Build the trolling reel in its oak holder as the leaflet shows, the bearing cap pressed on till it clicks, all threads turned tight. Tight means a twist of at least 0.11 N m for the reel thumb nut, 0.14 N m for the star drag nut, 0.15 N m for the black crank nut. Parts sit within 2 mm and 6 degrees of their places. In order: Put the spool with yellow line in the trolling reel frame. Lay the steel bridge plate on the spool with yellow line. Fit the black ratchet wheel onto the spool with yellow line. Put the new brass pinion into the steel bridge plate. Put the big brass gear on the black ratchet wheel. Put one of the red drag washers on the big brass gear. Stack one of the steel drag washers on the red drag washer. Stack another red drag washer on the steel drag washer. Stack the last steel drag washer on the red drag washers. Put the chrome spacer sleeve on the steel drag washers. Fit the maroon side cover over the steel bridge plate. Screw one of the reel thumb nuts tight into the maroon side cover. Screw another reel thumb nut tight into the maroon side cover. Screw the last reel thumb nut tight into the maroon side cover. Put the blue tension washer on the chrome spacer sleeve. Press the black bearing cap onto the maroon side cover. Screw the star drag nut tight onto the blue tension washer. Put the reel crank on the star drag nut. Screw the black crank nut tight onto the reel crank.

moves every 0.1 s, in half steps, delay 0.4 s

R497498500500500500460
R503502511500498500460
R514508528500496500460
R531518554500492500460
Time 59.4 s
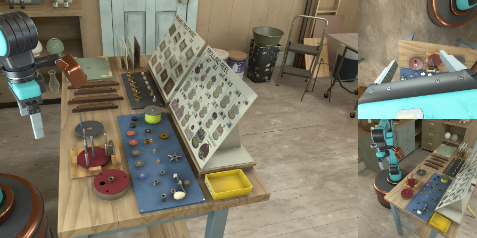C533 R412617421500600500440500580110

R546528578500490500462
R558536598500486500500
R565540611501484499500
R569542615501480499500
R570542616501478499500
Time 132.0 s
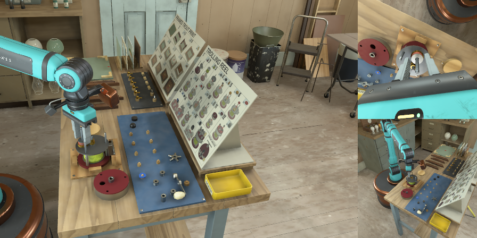C533 R427661465499600500422499563038

R517440489500496500500
R543470472500492500500
R567492456500490500488
R589512442500488500500
R605526435500488500500
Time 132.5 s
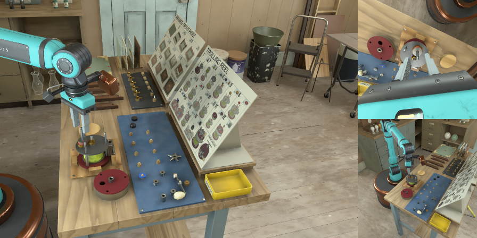C533 R428648465500600500422500563038

R609536431499488499500
R611542430499488499500
R609546431499488499500
R608548433499488499500
R608550433499490499500
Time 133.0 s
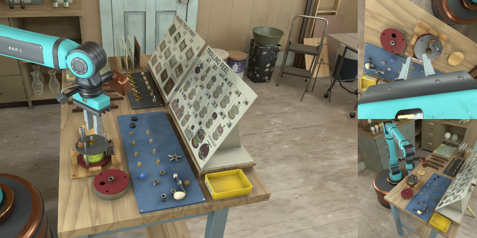C533 R442647456499600500418499557026

R608550433499490499500
R608552433501490499500
R608554433501488499500
R602552435500490500500
R595548440499490499500
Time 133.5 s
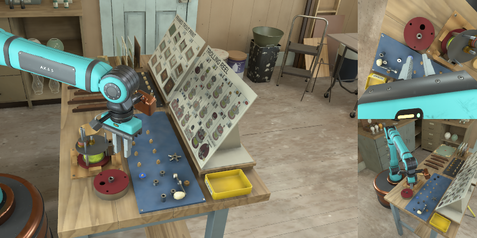C533 R466657441499600500413500550026

R577538452499492499500
R555528465499494499500
R530514479499496499500
hold
hold
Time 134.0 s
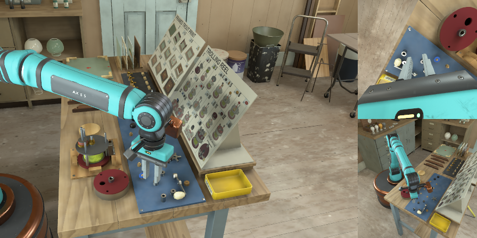C533 R489668428499600500410499543026

hold
hold
R497510503
R496524504
R496534504
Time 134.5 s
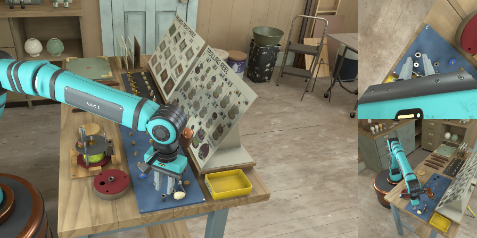C533 R496672423500600500408500540026

R496534501
R496530501
R497526500
R499516501
R499508501
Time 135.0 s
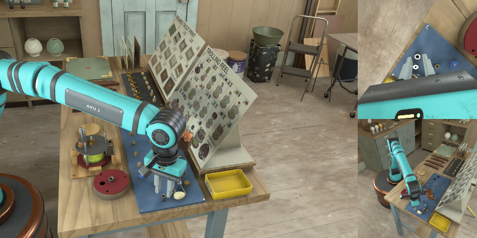C533 R496676423500600500408500540026

hold
hold
R497496500
hold
R497496500500500500474
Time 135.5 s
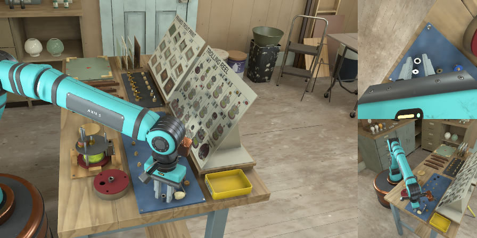C533 R496681424500600500408500540026

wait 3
R497488500
R497474500
R487454507
R472440517
R449430531500502500500
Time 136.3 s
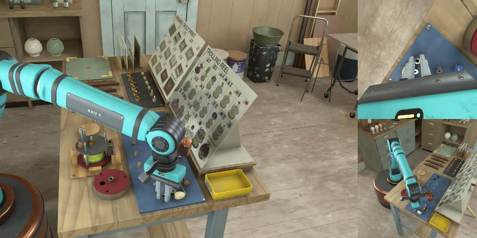C533 R496681424500600500408500540015

R425426543
R409426553
R401430559500502500500
R398434562
R396440563500504500500
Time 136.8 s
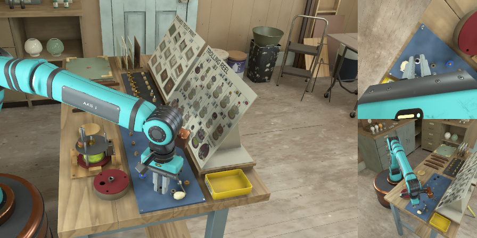C533 R493673426500600500409500540015

R394442563
R392444565
R392448565501502501500
R394450566
R391454566
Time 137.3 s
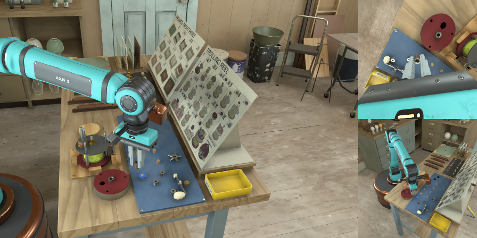C533 R473659437500600499409500542015

R391456566500502500500
R391460566
R396466563
R408476555503502500500
R426486542
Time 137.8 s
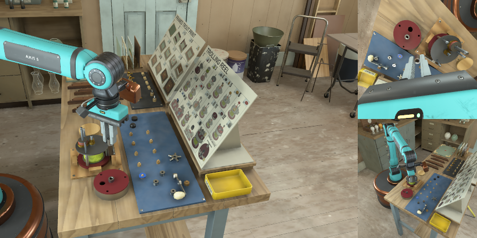C533 R451649451500600500410500543015

R452494528
hold
hold
R496498501
hold
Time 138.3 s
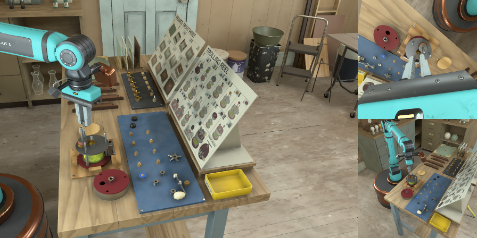C533 R431643463500600500411500545015

hold
R497496500
R497498500
R497506500
R499516501
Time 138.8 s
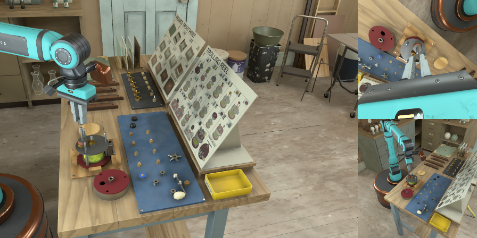C533 R428643465500600501411500545015

R499520501
R499522501
R497526500
R496534501
R497546500
R499552501
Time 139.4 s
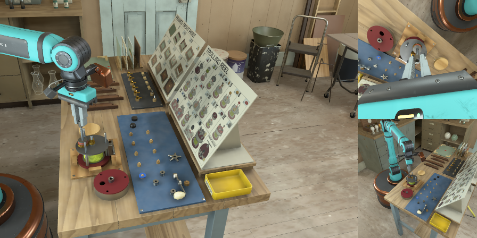C533 R428646465500600500411500545015

R497548500
R497538500
R497522500
hold
hold
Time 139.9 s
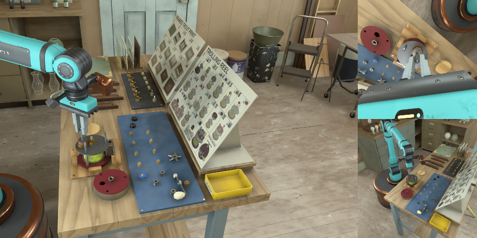C533 R428655465500600500411500545015

hold
R497498500500500500510
R497498500500500500509
hold
hold
R499486501
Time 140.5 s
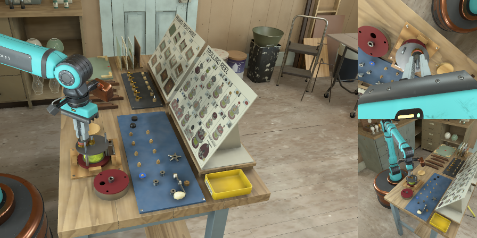C533 R428659465500600500411500545015

R499468501
R499446501
R497430500
R501428496500502500500
R509440486500504500500
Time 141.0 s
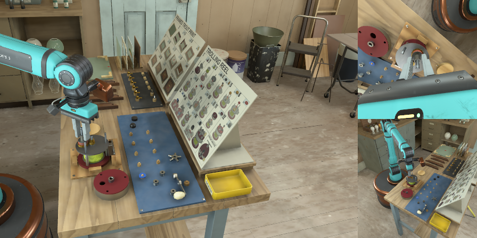C533 R428659465500600500411500545024

R526464469500506500504
R545490449500508500500
R563514432500510500500
R572534420499512499500
R575552414497512500500
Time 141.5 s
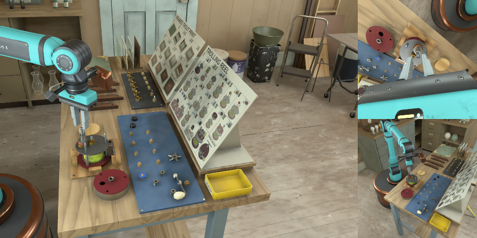C533 R429646464500600500411500545024

R574564415497510500500
R570574423500510500500
R561582434500508500500
R547576448499508499500
R531564463
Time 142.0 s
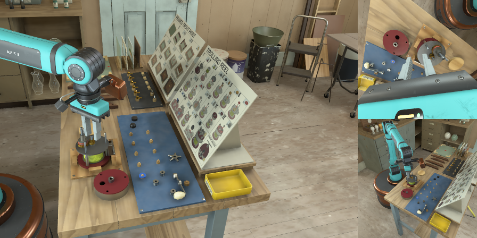C533 R441649451500600501414500552028

R516542479
R507522490
hold
hold
hold
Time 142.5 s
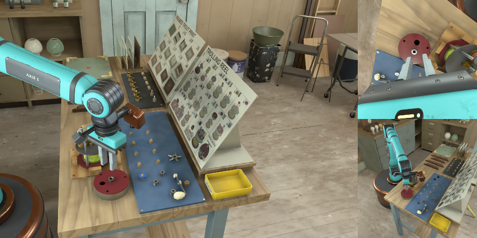C533 R454666437499600500418499557028

R496508501
R496522501
R496532501
R496536501
R497530500
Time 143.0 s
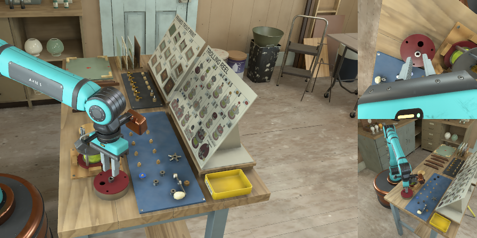C533 R455669436500600500418500557028

R497526500
R497516500
hold
hold
hold
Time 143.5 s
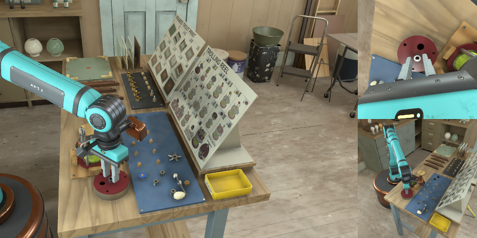C533 R455675436500600500418500557028

R497496500500500500472
hold
hold
hold
R497494500
R497478500
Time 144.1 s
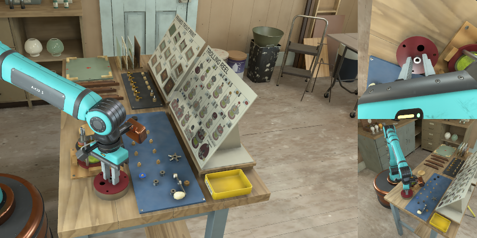C533 R455677436500600500418500557017

R497456503
R494422506501502499500
R489396514501504499500
R482378524500506500500
R473376538500506500500
R464382552500508500500
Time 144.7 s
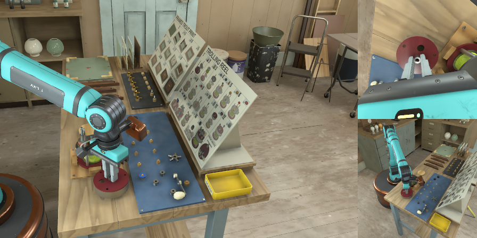C533 R455674436500600500418500557017

R454390565500508500500
R446402579500510500500
R439416589500512500500
R436440594500512500500
R436460592500512500500
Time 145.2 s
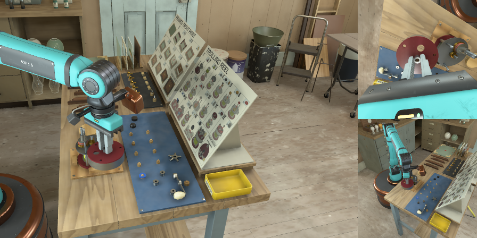C533 R450650443500600500421500561017

R446484576501510501500
R459500555
R477506531
R489504514
hold
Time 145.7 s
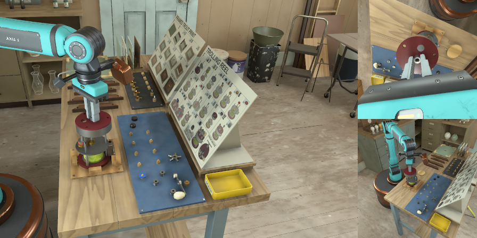C533 R438636461500600499426501567017

hold
hold
R497506500
R496516501
R496524501
R496526501
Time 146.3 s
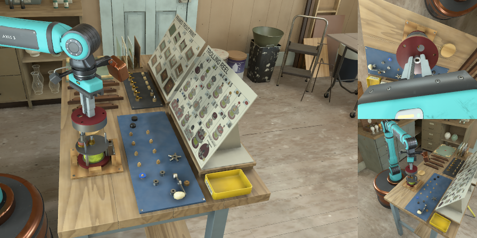C533 R434637467499600500427500568017

R497538500
R497552500
R497560500
R497558500
R497544500
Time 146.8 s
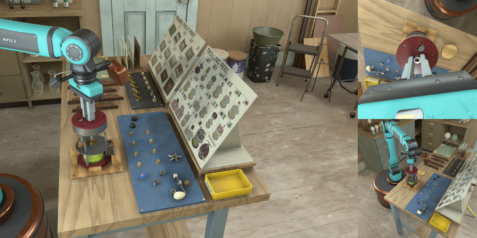C533 R434641467499600500427500568017

R497532500
R497522500
R497520500
R497522500
R497528500
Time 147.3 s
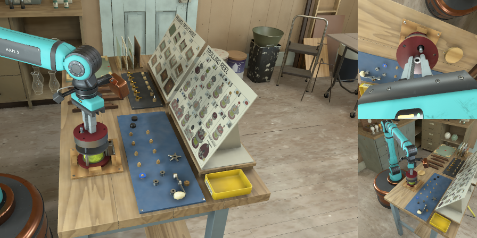C533 R434653467499600500427499568017

R497528500
hold
hold
R497512500
R497498500
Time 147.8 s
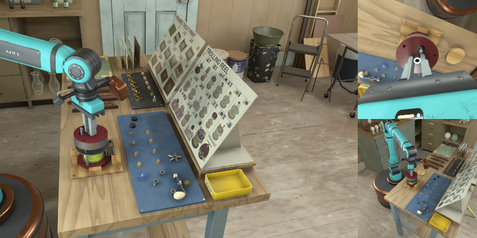C533 R434655467500600500427500568017

R497480500
R497460500
R494442500
R494436500
R497436500
R497440500
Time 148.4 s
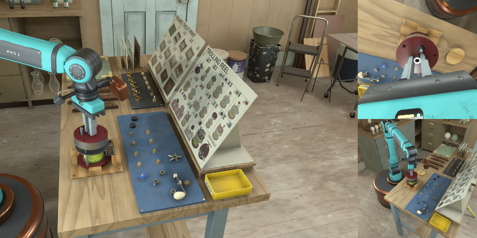C533 R434655467499600500427499568017

R499444501
R497454500
R497468500
hold
hold
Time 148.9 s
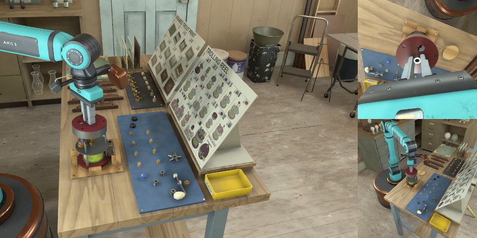C533 R434643467500600500427500568017

hold
R499508501504498496500
R499518501509496492500
R499524501509496492500
R496526501
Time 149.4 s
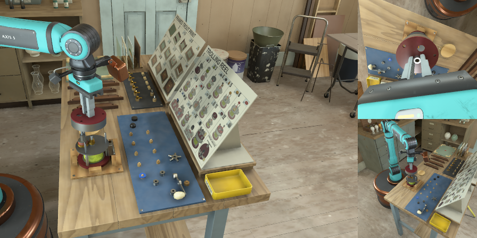C533 R434637467499600500427500568017

R496538501
R497550500
R497560500
R497558500
R497546500
